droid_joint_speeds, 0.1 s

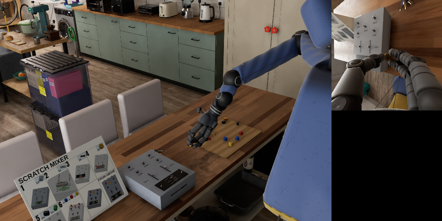R joints 91 54 -108 127 -40 -18 -110, 675 -105 167, 34 48 -81, -2 -85 -52, 8, tips 0 -16 176, 15 14 178, -15 15 179. Torso joints 876. Base. Camera -265 1044 1087, 62 -64 -45, -73 -68 -5

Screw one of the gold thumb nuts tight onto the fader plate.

[0.20, -0.58, -0.02, -0.13, -0.56, 0.27, -0.13, 1.00, 0.000, 0.000, 0.000, 0.000, 0.000, 0.000, 0.000, 0.000, 0.000, -0.001, 0.000, 0.000, 0.00]
